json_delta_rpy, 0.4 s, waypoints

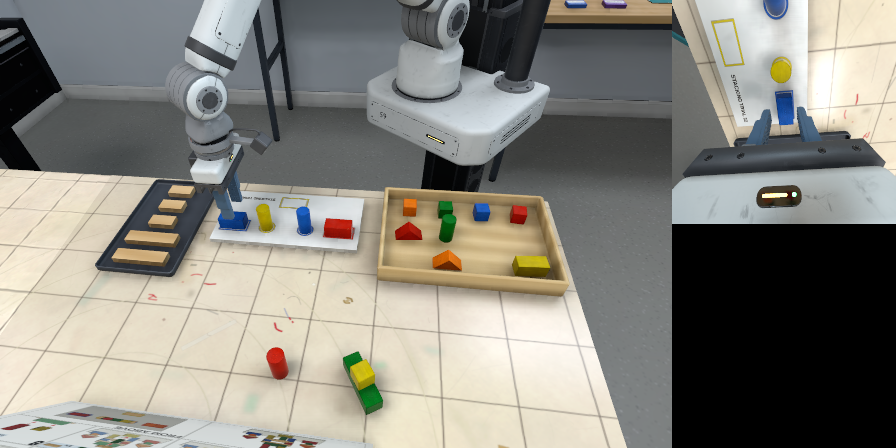R 610 -26 65, 0 0 -100, 80 61 -1, 37. Base. Camera 847 526 566, -47 -53 -71, -72 70 -4

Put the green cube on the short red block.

{"arm": {"position": {"x": -111.6, "y": 101.4, "z": 41.3}, "rotation": {"roll": -0.1, "pitch": 0.1, "yaw": 1.0}}, "base": {"forward": -0.1, "left": 0.0, "turn_left": 0.0}}
